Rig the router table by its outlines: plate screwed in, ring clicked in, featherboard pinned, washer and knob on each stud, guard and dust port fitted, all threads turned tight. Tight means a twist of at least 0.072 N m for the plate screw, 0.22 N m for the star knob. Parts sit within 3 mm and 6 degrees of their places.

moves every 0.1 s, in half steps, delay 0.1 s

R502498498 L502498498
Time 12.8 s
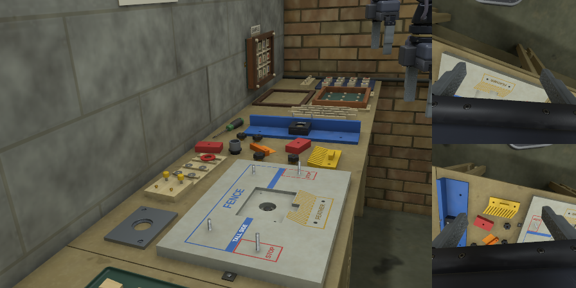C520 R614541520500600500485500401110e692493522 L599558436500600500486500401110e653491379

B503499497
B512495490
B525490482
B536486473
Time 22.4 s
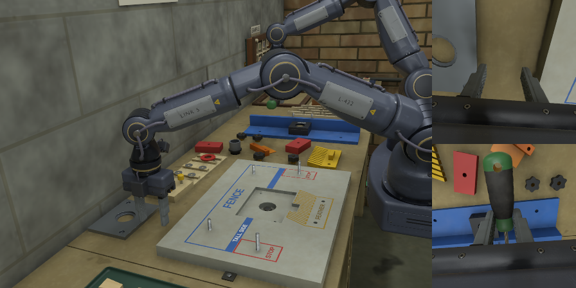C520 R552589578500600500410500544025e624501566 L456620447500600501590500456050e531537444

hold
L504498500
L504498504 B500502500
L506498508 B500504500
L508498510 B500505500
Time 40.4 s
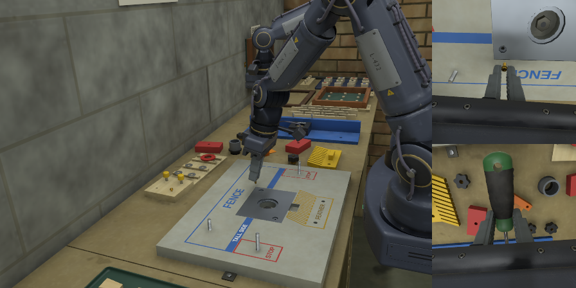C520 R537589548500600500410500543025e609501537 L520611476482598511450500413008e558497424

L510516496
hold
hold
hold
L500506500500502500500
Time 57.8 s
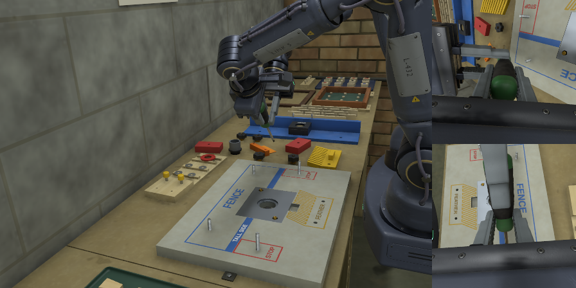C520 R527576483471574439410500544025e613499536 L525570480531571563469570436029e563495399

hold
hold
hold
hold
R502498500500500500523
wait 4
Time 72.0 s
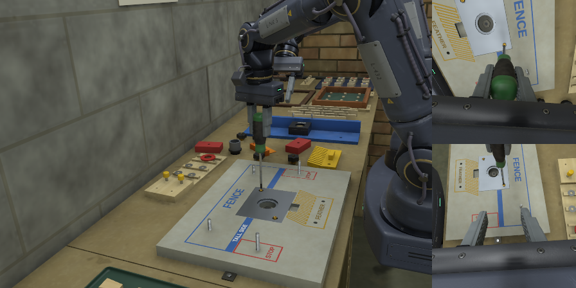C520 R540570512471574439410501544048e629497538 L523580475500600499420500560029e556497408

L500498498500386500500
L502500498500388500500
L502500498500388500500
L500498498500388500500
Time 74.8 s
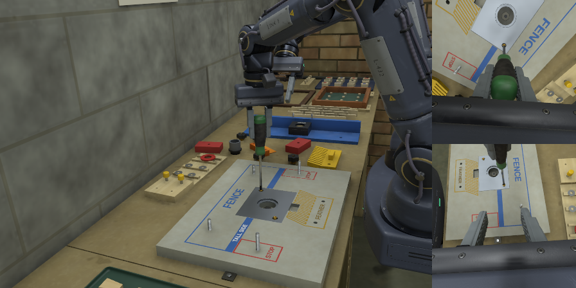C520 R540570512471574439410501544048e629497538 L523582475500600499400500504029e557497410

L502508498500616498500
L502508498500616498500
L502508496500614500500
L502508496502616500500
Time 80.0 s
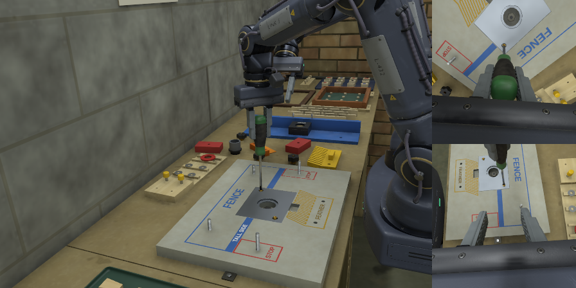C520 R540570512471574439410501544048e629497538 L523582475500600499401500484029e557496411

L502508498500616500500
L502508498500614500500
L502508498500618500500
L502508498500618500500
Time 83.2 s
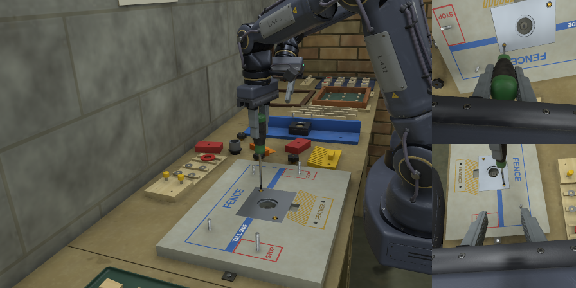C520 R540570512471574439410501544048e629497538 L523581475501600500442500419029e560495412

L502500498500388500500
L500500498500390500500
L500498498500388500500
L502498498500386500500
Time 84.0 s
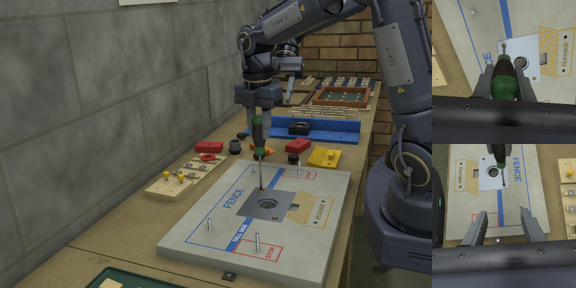C520 R540570512471574439410501544048e629497538 L523582475501600501575500433029e566493416

L502508498500592500500
L502508498500610500500
L500508498500614500500
L500508498500618500500
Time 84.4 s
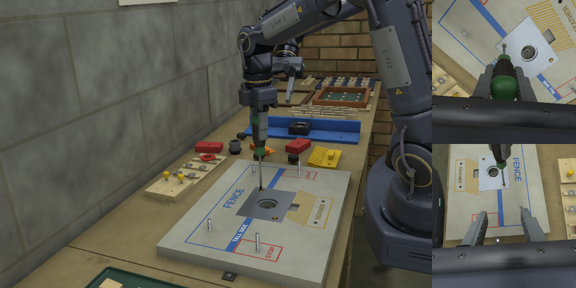C520 R540570512471574439410501544048e629497538 L523582475501600500519500402029e563494415

L502508498500616500500
L502508498500614500500
L502508500500616500500
L502508498500618500500
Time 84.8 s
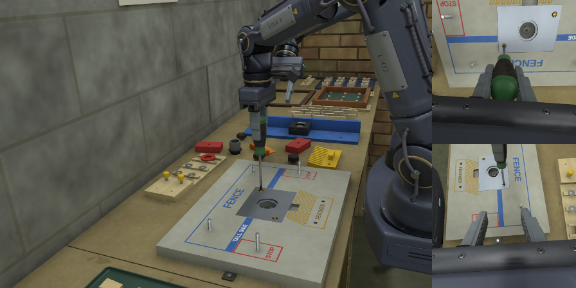C520 R540570512471574439410501544048e629497538 L523582475501600499439500421029e560495413

L502508498500618500500
L502510498500616500500
L502510498500618500500
L502510498500614500500
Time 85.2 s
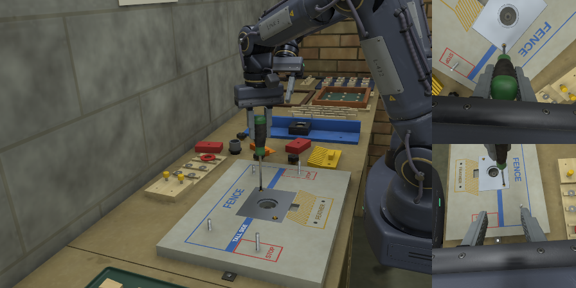C520 R540570512471574439410501544048e629497538 L523582475500600499400500496029e557497411

L502510498500614500500
L502510498500616500500
L502510496500616500500
L502510496500616498500
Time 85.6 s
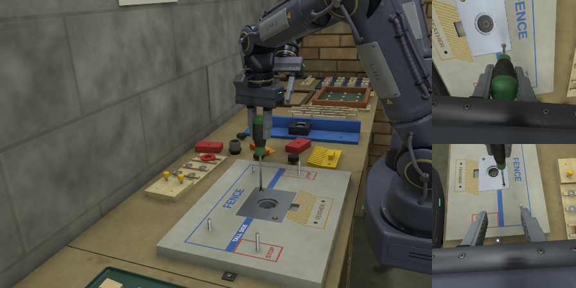C520 R540570512471574439410501544048e629497538 L523582475499600499432500573029e554498409

L500510496500614498500
L502510496500614500500
L502510496500616500500e476516484
L502510498500616500500
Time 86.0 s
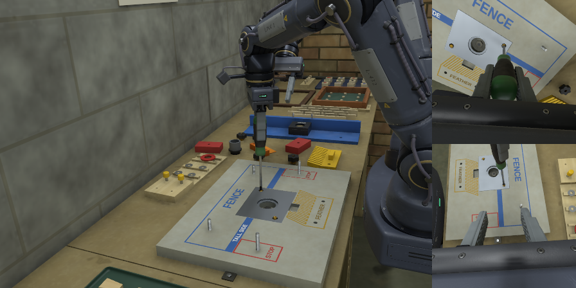C520 R540570512471574439410501544048e629497538 L523582475498600500510500600029e551500406

L500510498500610498500
L500510498500566498500
L502510496502526500500
hold
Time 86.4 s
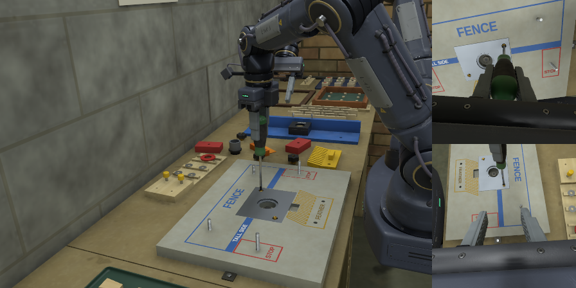C520 R540570512471574439410501544048e629497538 L523582475499600500565500576029e547503403

L502510498
L500508498
L500500498
L502492498500494500500
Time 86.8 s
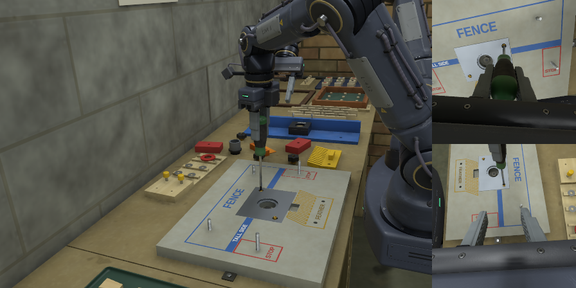C520 R540570512471574439410501544048e629497538 L523582475499600501566500575029e547503403

L502490498500454500500
L502494500500412500500
L504498500500394500500
L502498500500386500500
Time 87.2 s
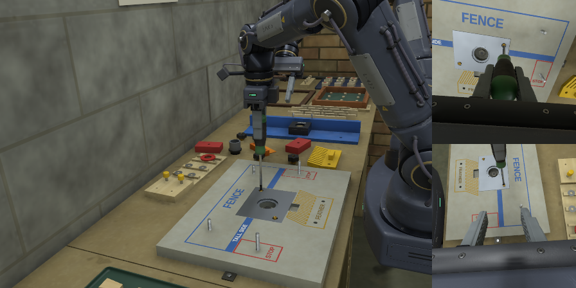C520 R540570512471574439410501544048e629497538 L523581475499600500527500596029e549501404

L502498498500386500500
L502498498500388502500
L502498500500386500500
L502498500500388500500
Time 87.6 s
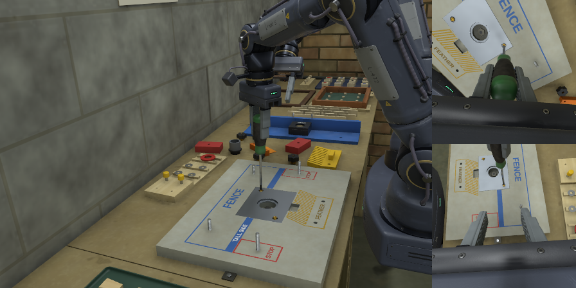C520 R540570512471574439410501544048e629497538 L523581475499600499445500584029e553499406

L500498500500386500500
L500498498500388500500
L502500498500386500500
L502500498500388500500
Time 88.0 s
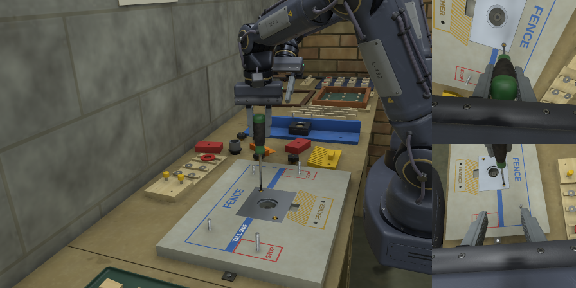C520 R540570512471574439410501544048e629497538 L523581475500600499401500514029e556497409

L502498500500386500500
L500498500500386500500
L500498498500386500500
L502498498500388500500
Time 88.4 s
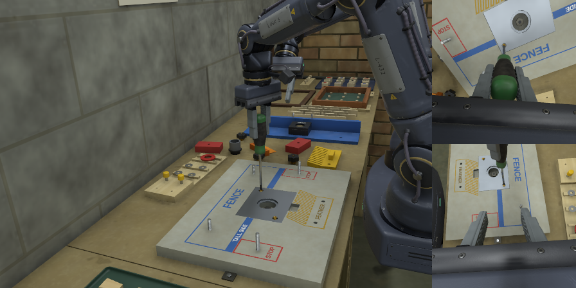C520 R540570512471574439410501544048e629497538 L523581475501600499425500434029e559496411

L502498498500384500500
L502498498500388500500
L502498498500388500500
L502500498500388500500
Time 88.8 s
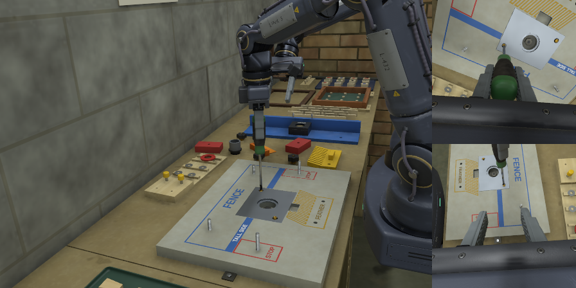C520 R540570512471574439410501544048e629497538 L523581475502600500501500400029e562495413

L500500498500386502500
L502500498500394502500
L502506498500434500500
L502514498500484500500
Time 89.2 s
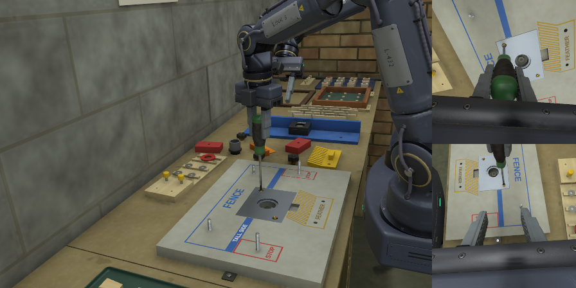C520 R540570512471574439410501544048e629497538 L523582475501600501572500430029e565493415

L502512498500538500500
L502510498500578500500
L500510498500598498500
L500510498500602498500
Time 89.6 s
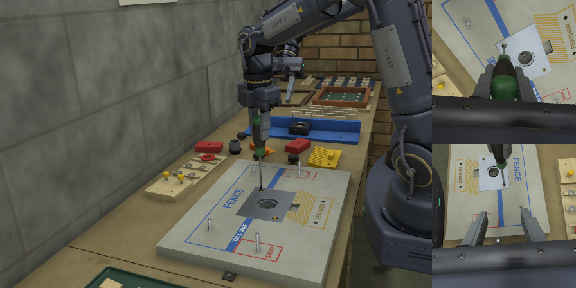C520 R540570512471574439410501544048e629497538 L523582475501600500544500410029e564494415

L502510498500602500500
L502510498500600500500
L502510498500592500500
L502510498500578500500
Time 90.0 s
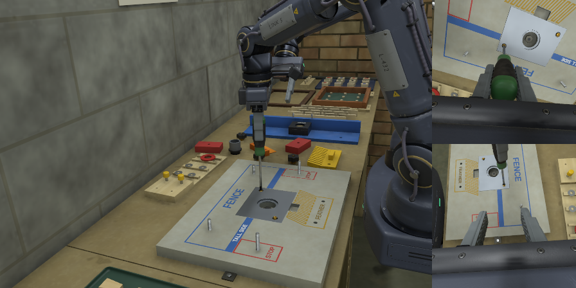C520 R540570512471574439410501544048e629497538 L523582475501600499471500404029e561495414

L502508498500572500500
L502508498500572500500
L502508498500572500500
L502508498500568500500
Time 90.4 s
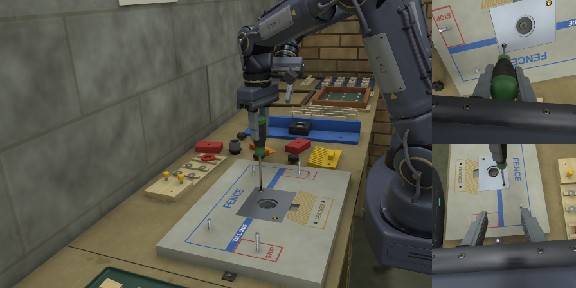C520 R540570512471574439410501544048e629497538 L523582475501600499427500432029e559496412

L502508498500544500500
hold
hold
L502494498
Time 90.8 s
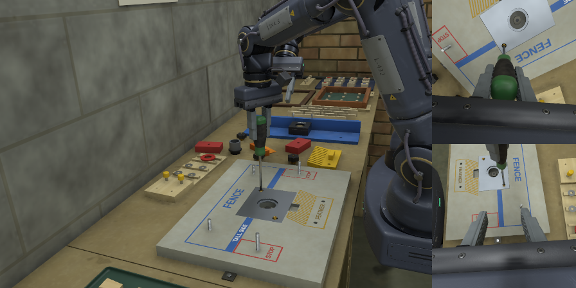C520 R540570512471574439410501544048e629497538 L523582475500600499413500451029e558496411

L502478496500500500500
L502464486500482500500
L505462472500456500500
L505476458500428500500
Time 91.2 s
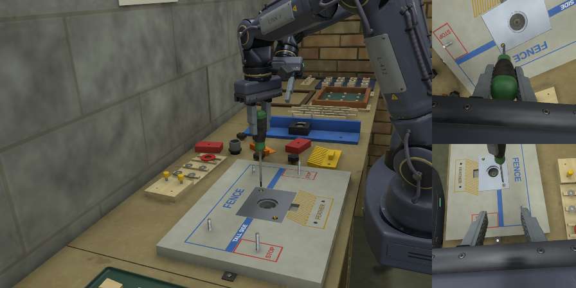C520 R540570512471574439410501544048e629497538 L523578473501600499418500443029e559496410

L507486446500408500500
L507492440500398500500
L507496442500396500500
L505496440500394500500
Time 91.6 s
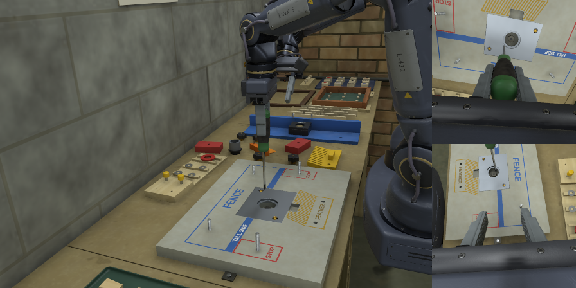C520 R540570512471574439410501544048e629497538 L524575462501600500474500403029e566493402

L505496440500396502500
L507498440500396502500
L507498442500398500500
L505498444500400500500
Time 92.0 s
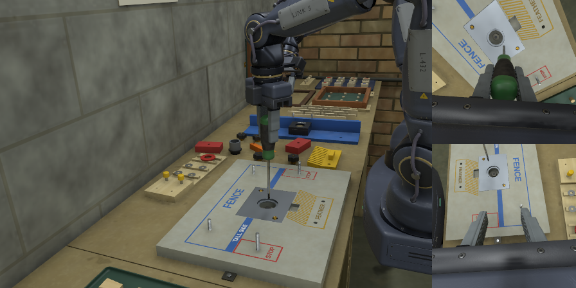C520 R540570512471574439410501544048e629497538 L525575449500600501550500413029e574492394

L505500446498404500500
L505500460498428500500
L504500474500454500500
L502500488500478500500
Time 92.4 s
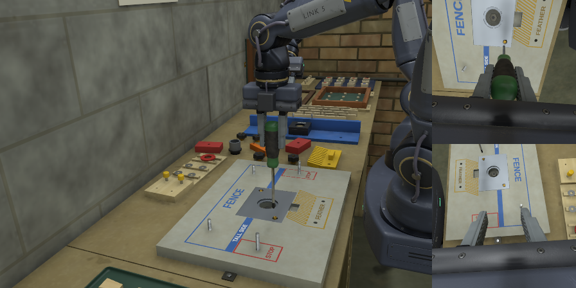C520 R540570512471574439410501544048e629497538 L525575439500600500591500459029e579493388

L502498496
hold
hold
L504510502502512500500
L506520506502522500500
